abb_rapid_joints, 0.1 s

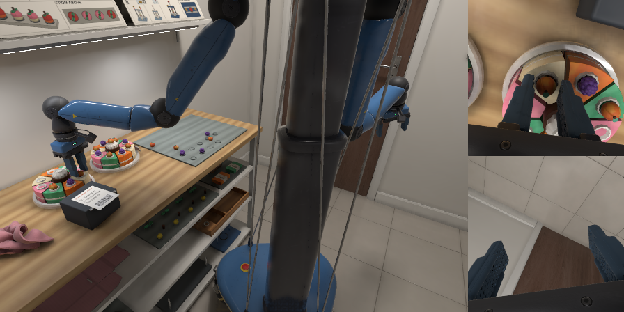R joints 54 -13 126 0 -92 -55, 281 -494 95, 21 -29 -93, 3 96 -29, 94. L joints 95 29 73 0 -102 -28, 33 739 82, 0 0 -100, -92 39 0, 29. Torso joints 711. Base. Camera -778 236 603, 86 -4 -51, -4 -100 0
T_ROB_R: MoveAbsJ [54.5,-12.7,125.6,0.3,-91.7,-54.5], vmax, fine, tool0;
T_ROB_R: g_MoveTo 94.0;
T_ROB_L: MoveAbsJ [95.2,28.9,73.3,0.2,-102.2,-28.3], vmax, fine, tool0;
T_ROB_L: g_MoveTo 29.0;
Set_torso [711.3];
Set_base [0.0,0.0,0.0];

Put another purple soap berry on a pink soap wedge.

T_ROB_R: MoveAbsJ [54.5,-12.7,125.5,0.3,-91.7,-54.5], vmax, fine, tool0;
T_ROB_L: MoveAbsJ [94.5,27.3,80.1,-0.1,-106.1,-27.6], vmax, fine, tool0;
T_ROB_L: g_MoveTo 28.7;
Set_base [0.1,0.0,0.0];
